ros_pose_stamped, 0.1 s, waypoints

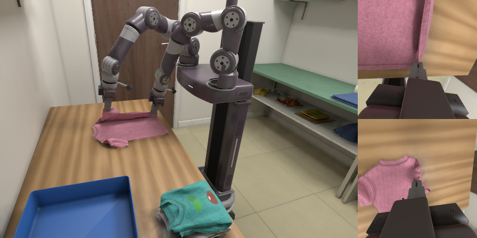R 533 -44 885, 13 -25 -96, -2 -97 25, 2. L 297 -62 824, 13 -27 -95, -2 -96 27, 3. Base. Camera 581 964 1326, -35 -82 -45, -93 37 5
right_pose: {position: {x: 0.5334, y: -0.0438, z: 0.8850}, orientation: {x: 0.990, y: -0.001, z: 0.068, w: 0.127}}
right_gripper: {position: 0.0022}
left_pose: {position: {x: 0.2968, y: -0.0619, z: 0.8242}, orientation: {x: 0.988, y: -0.003, z: 0.067, w: 0.139}}
left_gripper: {position: 0.0029}
base: {forward: 0.0000, left: 0.0000, turn_left: 0.000}

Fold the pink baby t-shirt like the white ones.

right_pose: {position: {x: 0.5339, y: -0.0340, z: 0.8801}, orientation: {x: 0.991, y: -0.002, z: 0.065, w: 0.117}}
right_gripper: {position: 0.0027}
left_pose: {position: {x: 0.2953, y: -0.0579, z: 0.8221}, orientation: {x: 0.985, y: -0.005, z: 0.069, w: 0.156}}
left_gripper: {position: 0.0046}
base: {forward: 0.0003, left: -0.0001, turn_left: 0.000}
